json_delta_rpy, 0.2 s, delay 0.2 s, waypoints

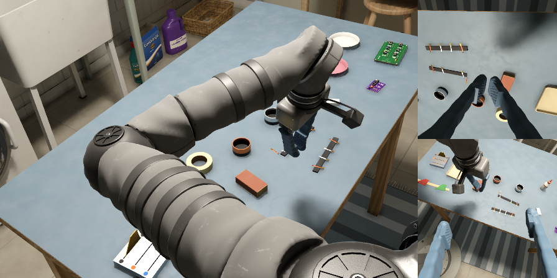R 412 -115 352, 45 51 -73, 87 -43 24, 124. L 526 66 139, 25 -4 -97, -48 87 -16, 5. Camera -97 367 767, 74 -15 -66, -27 -96 -9

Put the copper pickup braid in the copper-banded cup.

{"right": {"position": {"x": -0.1, "y": -0.1, "z": 0.1}, "rotation": {"roll": 0.1, "pitch": 0.0, "yaw": 0.1}}, "left": {"position": {"x": 24.6, "y": -76.2, "z": -78.0}, "rotation": {"roll": 1.3, "pitch": 10.4, "yaw": 11.2}, "grip": 0.06}}
